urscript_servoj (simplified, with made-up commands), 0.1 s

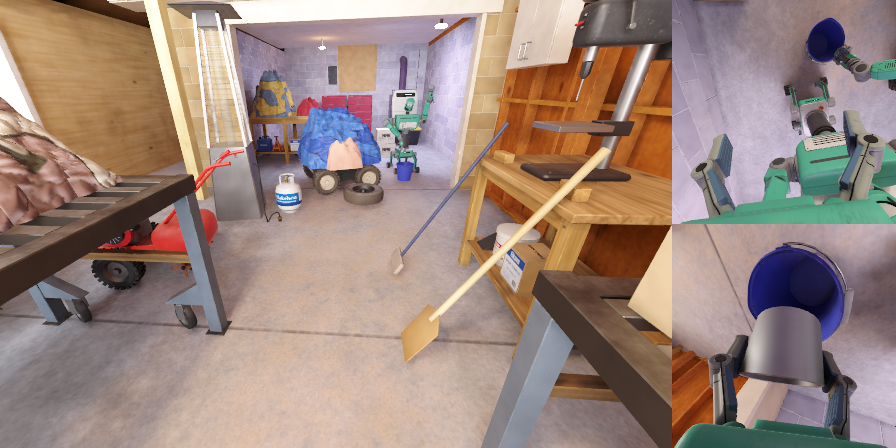R joints 98 30 42 118 33 51 62, 475 -189 457, 48 9 -87, -74 58 -35, 80. L joints 161 4 33 52 -15 -114 25, 438 179 1139, 0 0 -100, 0 -100 0, 116. Torso joints 7. Base. Camera 4842 -1835 1344, -90 11 -43, 13 99 -2
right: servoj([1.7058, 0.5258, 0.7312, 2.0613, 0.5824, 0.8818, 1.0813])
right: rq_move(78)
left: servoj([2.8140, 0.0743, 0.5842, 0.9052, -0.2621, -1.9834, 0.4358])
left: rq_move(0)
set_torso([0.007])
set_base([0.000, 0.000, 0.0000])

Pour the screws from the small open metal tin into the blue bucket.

right: servoj([1.7128, 0.4027, 0.6694, 1.9794, 0.6035, 0.9170, 0.9722])
right: rq_move(100)
set_base([0.000, 0.000, 0.0001])
